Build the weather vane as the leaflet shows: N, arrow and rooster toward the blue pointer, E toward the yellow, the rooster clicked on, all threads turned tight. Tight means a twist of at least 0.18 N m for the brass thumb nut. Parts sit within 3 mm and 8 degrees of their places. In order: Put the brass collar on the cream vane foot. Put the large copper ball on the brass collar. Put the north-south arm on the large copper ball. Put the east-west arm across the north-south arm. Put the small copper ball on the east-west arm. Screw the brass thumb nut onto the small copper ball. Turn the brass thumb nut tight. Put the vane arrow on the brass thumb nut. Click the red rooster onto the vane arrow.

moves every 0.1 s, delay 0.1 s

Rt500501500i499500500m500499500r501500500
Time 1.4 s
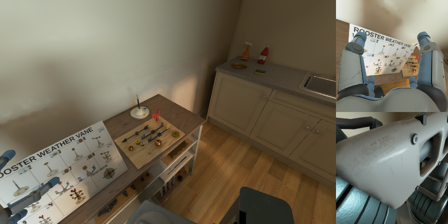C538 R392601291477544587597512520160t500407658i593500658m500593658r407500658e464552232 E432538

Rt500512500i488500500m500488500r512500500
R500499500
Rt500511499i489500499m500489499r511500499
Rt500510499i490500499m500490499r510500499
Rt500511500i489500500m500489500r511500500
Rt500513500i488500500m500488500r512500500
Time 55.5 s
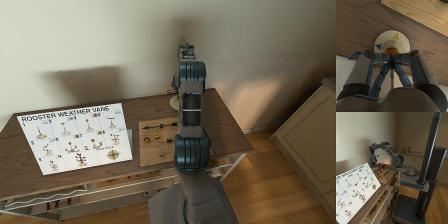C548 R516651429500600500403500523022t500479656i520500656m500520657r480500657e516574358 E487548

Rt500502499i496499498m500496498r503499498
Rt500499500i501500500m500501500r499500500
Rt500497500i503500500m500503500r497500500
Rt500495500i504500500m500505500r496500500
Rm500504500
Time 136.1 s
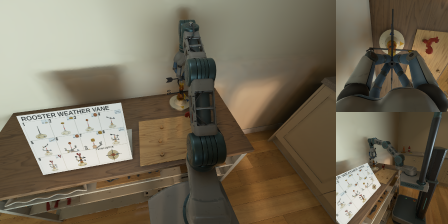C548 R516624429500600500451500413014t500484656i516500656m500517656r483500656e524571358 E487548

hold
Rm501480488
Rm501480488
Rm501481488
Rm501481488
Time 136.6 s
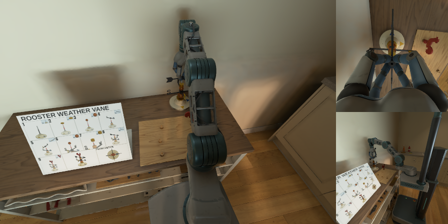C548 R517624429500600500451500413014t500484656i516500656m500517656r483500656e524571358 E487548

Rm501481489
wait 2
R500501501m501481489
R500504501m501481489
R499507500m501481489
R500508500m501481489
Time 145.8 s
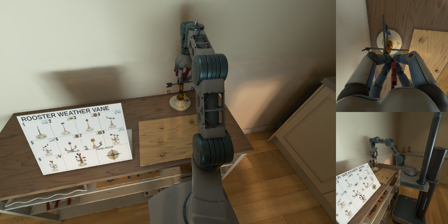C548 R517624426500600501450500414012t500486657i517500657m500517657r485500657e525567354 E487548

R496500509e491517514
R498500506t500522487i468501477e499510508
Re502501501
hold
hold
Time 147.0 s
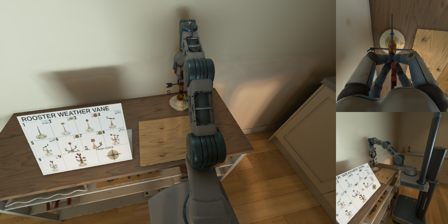C548 R516624429499600500450500414012t500486657i516500657m500517657r485500657e523572358 E487548

R502497502498499504500e507520513
R502499502496499510500
R501502501496499513500
R499502499497498511500
Rt500521488i467501477r532501477
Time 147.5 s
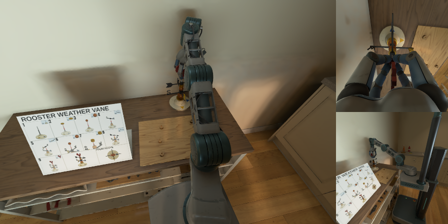C548 R517622430486599496452489413012t500486657i516500657m500517657r485500657e525588368 E487548

hold
hold
hold
hold
R500500500500500499500i467501477r532501477e499488493
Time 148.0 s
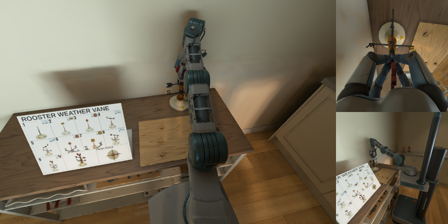C548 R517623429484598495453487413012t500486657i516500657m500517657r485500657e525589369 E487548

R500501500501500496500i467501477r532501477e500477488
R499501500503499492500i467501477r532501477e502470482
R499501500504499489500i467501477r532501477
R499500500503499490500i467501477m500465475r533501477e502473482
R497500500502499494500i467501477r533501477
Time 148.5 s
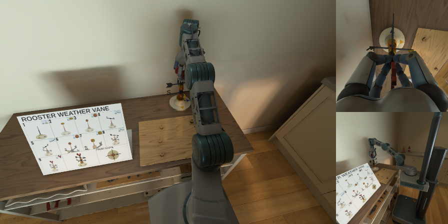C548 R517624429498600498453497412012t500486657i516500657m500517657r485500657e525575361 E487548

Ri467501477r533501477
R500499501i467501477r533501476
R499500500501500500500i467501477r533501476
Ri467501476r533501476
Ri467501476r533501476
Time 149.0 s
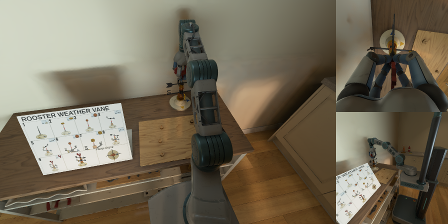C548 R516624429500600500453500412012t500485657i516500657m500517657r485500657e526573359 E487548

Ri467501476r533501476
Ri467501476r533501476
Ri467501476r533501476
Ri467502476r533502476
Ri467502476r533502476
Ri467502476r533502476
Ri467502476r533502476
Ri467502476r533502476
R500502500i467502476r533502476
R500504500499499499500i467502476r533502476
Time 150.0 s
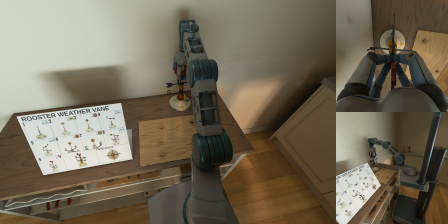C548 R516624429500600500453500412012t500485657i516500657m500517657r485500657e526573359 E487548

R501506500i467502476r533502476
R501508500500500500500i467502476r533502476
R500510500i467502476r533502476
R500510500i467502476r533502476
R500507501i467502476r533502476e504501500
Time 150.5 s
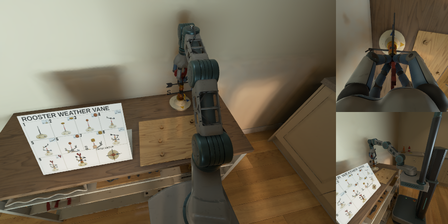C548 R516629429500600499454500411012t500486657i516500657m500517657r485500657e527573359 E487548

Ri467502476r533502476e504502501
Ri467502476r533502476
R500500500t500520489i467502476r533502476
Ri467502476r533502476
Ri467502476r533502476
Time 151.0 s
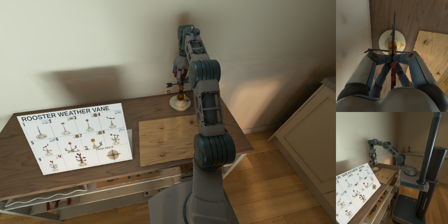C548 R516629429500600500454500411012t500485657i516500657m500517657r485500657e528573359 E487548

Ri467502476r533502476
R500501501i467502476r533502476
R500503501i467502476r533502476e506504504
R500505500i467502476r533502476e510506503
R501507500i467502476r533502476e508505501
R501509500i467502476r533502476e506504500
R501511501i467502477r533502476
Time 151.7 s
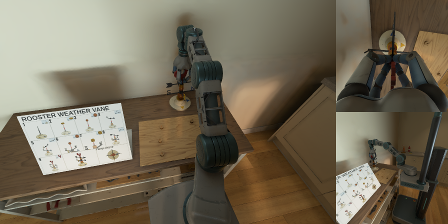C548 R516630430500600500454501411012t500485657i516500657m500517657r485500657e531575360 E487548

R501512501t500523486i468500478m500466477r532500477
R500513501
hold
R501511501
hold
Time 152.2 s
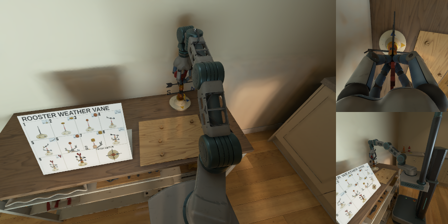C548 R516630430500600501454501411012t500486657i516500656m500517657r485500657e532575360 E487548

hold
R501507502
R501503502
R500500501
R500498501
hold
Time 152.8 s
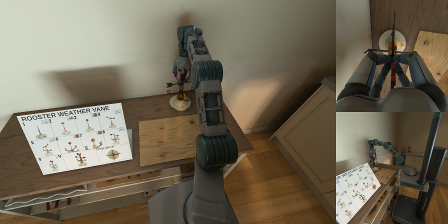C548 R516630429500600500454500411012t500486657i516500657m500517657r485500657e530573359 E487548

hold
hold
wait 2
Rt500512494i483500490m500481490r517500490
R501498501t500499500i499500500m500499500r499500500
Rt500498500i502500500m500502500r498500500
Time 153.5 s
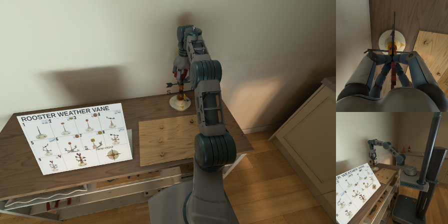C548 R516630429500600500454500411013t500485657i517500657m500518658r484500657e529573360 E487548

R500498501t500496500i504500500m500504500r496500500
Rt500490500i509500500m500509499r491500500
Rt500490500i510500500m500509499r490500500
Ri506500500m500505499r493500500
Ri502500500m500501500r497500500
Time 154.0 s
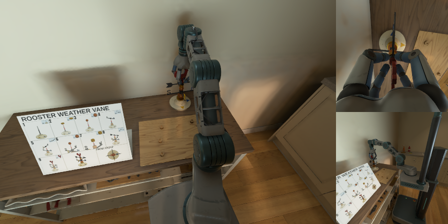C548 R516629430500600500454500411033t500475657i527500657m500527657r474500657e529573360 E487548

hold
hold
R500497500t500487500i512500500m500512500r487500500
R500494500e493495497
R500491499502500500500e493491494
R499486499504500501500e495489491
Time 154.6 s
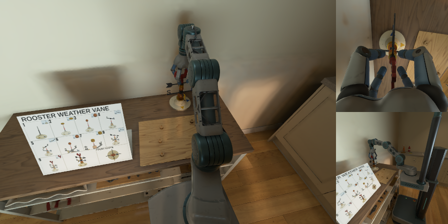C548 R516627429500600501454501411057t500461657i538500657m500538657r462500657e527571358 E487548

R500475500508500501500e496480481
R499464498512500501500e498472472
R491460488510499500500e496474469
R482463479506497501500e495478470
R472472471505494502500e498477465
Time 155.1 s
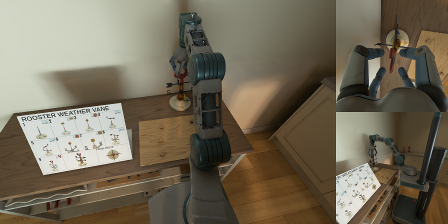C548 R512610425497599516455513412060t500460657i539500657m500539657r460500657e525559345 E487548

R466479465505492502500e502477459
R465482462507490502500e505479455
R465485461508489503500e506483454
R464488461508488503500
R463489461508487503500
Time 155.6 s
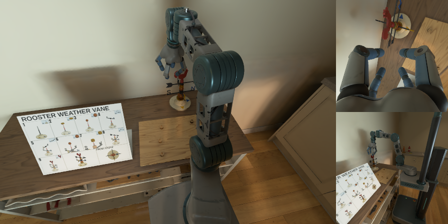C548 R494601406489595529471525407060t500460657i539500657m500539657r460500657e527549321 E487548

R463490461508488502500
R464491461508490502500
R465493463506493501500
R469495467504495501500
R477498477
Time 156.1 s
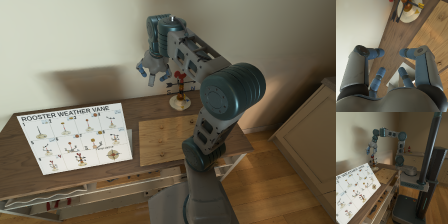C548 R476596386480590539485536408060t500460657i539500657m500539657r460500657e530547303 E487548

R486499486500499500500
R494500493
hold
R500500500
hold
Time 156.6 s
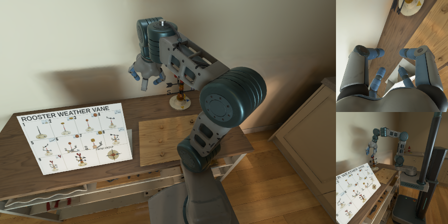C548 R472596382480590539486536408060t500460657i539500657m500539657r460500657e529548301 E487548

hold
hold
hold
hold
hold
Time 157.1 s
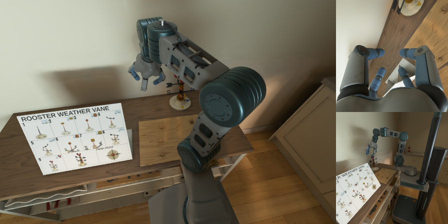C548 R472596382480590539486536408060t500460657i539500657m500539657r460500657e529548301 E487548

hold
hold
hold
hold
hold
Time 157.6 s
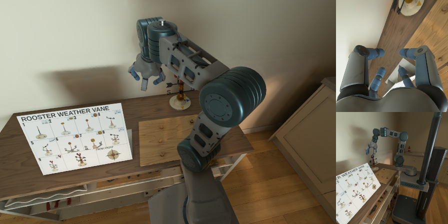C548 R472596382480590539486536408060t500460657i539500657m500539657r460500657e529548301 E487548

done
